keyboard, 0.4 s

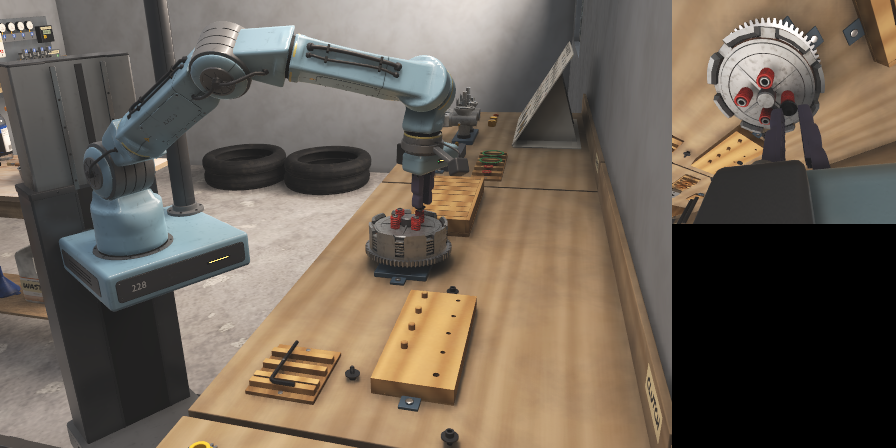R 127 344 1017, -5 100 5, 72 0 69, 15. Base. Camera 460, -2 35 94, 100 5 0

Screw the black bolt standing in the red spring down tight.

> f1 w2 k2 l3 x15
